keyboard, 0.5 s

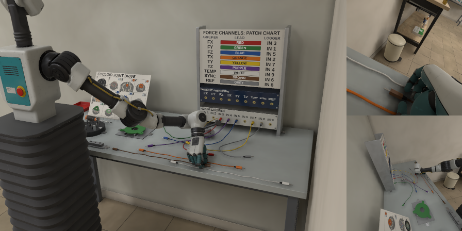R 106 738 1237, 24 97 -11, -41 0 -91, 9, tips 18 30 106, 18 65 108, 6 43 74, -10 40 66, -21 39 59. Base. Camera 736, -2 36 93, 100 5 0

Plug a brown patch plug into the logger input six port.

> x9 thumb 0 5 0 index 2 -9 1
